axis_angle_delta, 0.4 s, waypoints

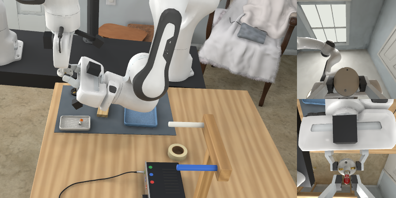R 473 -6 241, -1 1 -100, 100 9 -1, 16. L 473 1 202, 12 -92 38, 99 13 1, 44. Camera 1365 170 784, -81 7 -59, 0 99 11

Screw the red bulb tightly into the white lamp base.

right position: 0.0 0.1 0.0; rotation: -0.09 -0.29 0.95 1.7; gripper: 0.8
left position: 0.0 0.0 0.0; gripper: 3.4
